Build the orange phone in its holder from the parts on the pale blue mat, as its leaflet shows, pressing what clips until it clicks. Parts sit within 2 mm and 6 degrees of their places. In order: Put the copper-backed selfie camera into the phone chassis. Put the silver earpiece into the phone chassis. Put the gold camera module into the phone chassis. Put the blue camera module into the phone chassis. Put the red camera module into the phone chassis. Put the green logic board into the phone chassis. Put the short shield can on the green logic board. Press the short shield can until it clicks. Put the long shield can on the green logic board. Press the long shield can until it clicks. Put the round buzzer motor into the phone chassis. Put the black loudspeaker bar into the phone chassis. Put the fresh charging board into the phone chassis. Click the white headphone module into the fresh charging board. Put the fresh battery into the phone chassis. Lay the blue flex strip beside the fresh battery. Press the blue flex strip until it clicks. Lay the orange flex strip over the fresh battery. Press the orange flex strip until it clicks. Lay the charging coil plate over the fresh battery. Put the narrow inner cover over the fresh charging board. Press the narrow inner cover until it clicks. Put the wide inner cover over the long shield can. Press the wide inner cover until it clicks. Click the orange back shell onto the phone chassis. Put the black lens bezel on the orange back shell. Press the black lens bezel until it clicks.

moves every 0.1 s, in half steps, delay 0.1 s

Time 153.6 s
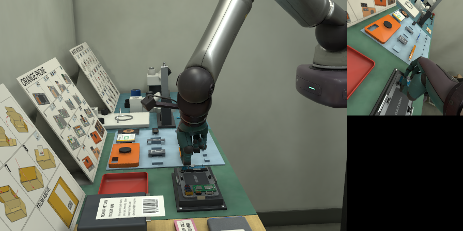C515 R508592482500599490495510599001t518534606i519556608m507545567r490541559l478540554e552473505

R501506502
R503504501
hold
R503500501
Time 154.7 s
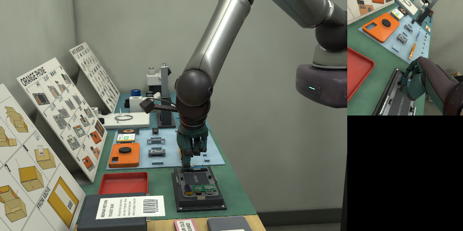C515 R508593482500599490498510599001t518534606i519556608m507545566r490541559l478541553e552475505

Rr500501498l500501498
hold
R503504501
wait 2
R503508501
R503512501
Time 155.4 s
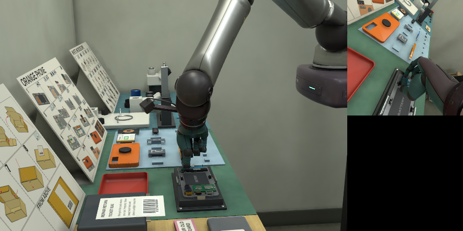C515 R508594482500599490498510599001t518534606i519556608m507544564r490542556l478542551e551475505

R503518501499502498500
R502524499
R503528501
R502528499500502500500
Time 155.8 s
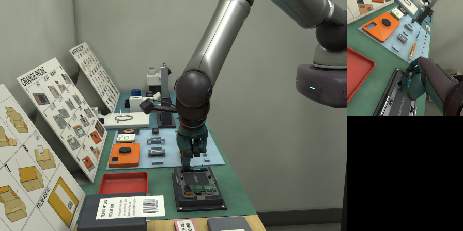C515 R508594482500599490499510599001t517534606i519556607m507544564r490542556l478542551e551476505

hold
hold
R503524501
R503520501
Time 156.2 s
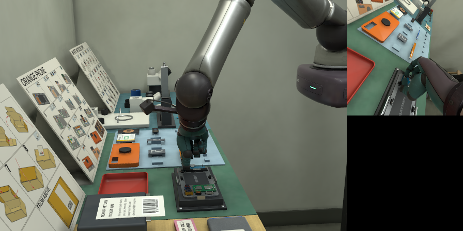C515 R508594481499599490499510599001t517534605i519557606m507544564r490542556l478542551e551476505

R503512501499498498500
R503506503
R503502503
R503500503
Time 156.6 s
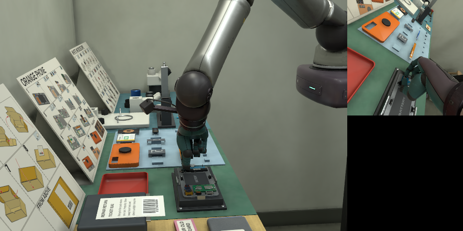C515 R508594482499599489499511599001t517534606i519556607m507544564r490542556l478542551e551476505

hold
R503502501
R503502501
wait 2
Rt501504498i501497498
Rt500500499i500499500
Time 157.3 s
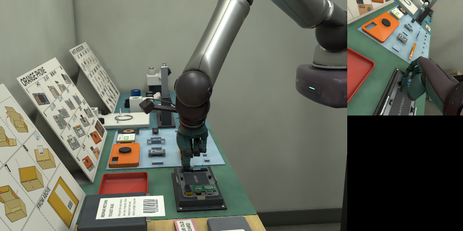C515 R508594482500599489499511599001t517534607i519556608m507544564r490542556l478542551e551475505

Rt500498500i500502500
Rt500495502i499504500
Rt500496501
Rt500498500
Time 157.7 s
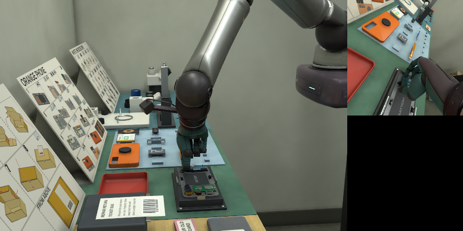C515 R508594482500599489499511599004t518532606i518558608m507544564r490542556l478542551e551475505

Rt500498500i500501500
hold
R501498502
R501496502
R501492502
R503486501
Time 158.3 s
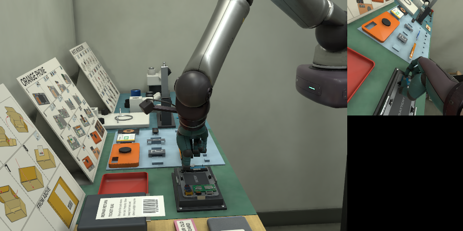C515 R508594482500599489499511599007t518530606i518560608m507544564r490542556l478542551e551475505

R503482501t500501500i500502500m500499505r500499502l501498502
R503484501t500502500m500499507r500498507l500499503
R501488502m500499507l501498506
Rm499500506r500499503l500500504
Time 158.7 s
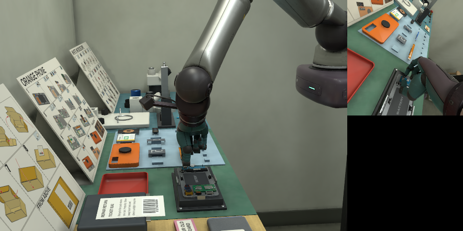C515 R508591481500599489499511599006t517531606i518561608m507543569r490541561l478540554e552474506

Rr500500502l500500502
Rr500500502l500500502
hold
Rm500500501r500500502
Rl501500501
Rr500500501
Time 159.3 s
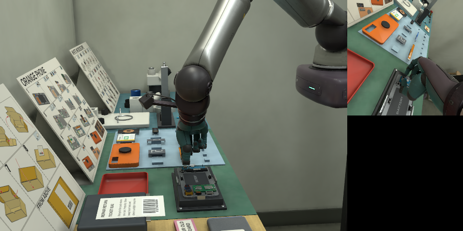C515 R508591482500599489499511599006t517532606i518562608m506543574r490540565l479540559e552473506

R503496503
R503490503l500499501
R503480501
R501472502e511486500
R501470502
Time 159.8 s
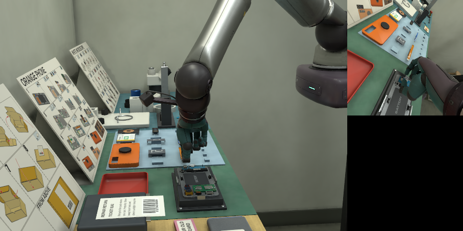C515 R508589482500599489499511599006t517532606i518562608m506543574r490540566l479539560e552472507

R501474502
R501480502
hold
hold
